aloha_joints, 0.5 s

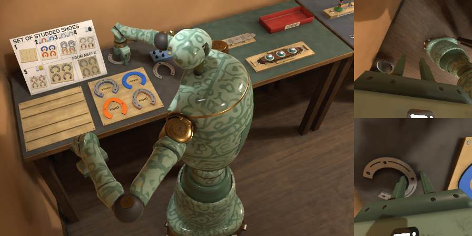R joints 84 18 -67 15 -141 98 88, 651 -364 7, 0 0 -100, -84 54 0, 37. L joints 118 90 -109 128 127 -111 52, 343 400 126, 0 0 -100, -38 -92 0, 35. Torso joints 313. Base. Camera -225 915 1303, 25 -59 -77, -92 -38 -1
[2.068, 1.579, -1.900, 2.237, 2.222, -1.943, 0.901, 0.32, 1.473, 0.319, -1.175, 0.254, -2.454, 1.715, 1.527, 0.34, 0.313, 0.000, 0.000, 0.000]

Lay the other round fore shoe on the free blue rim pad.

[2.068, 1.581, -1.899, 2.238, 2.222, -1.944, 0.900, 0.32, 1.479, 0.352, -1.188, 0.325, -2.460, 1.753, 1.537, 0.00, 0.313, 0.000, 0.000, 0.000]
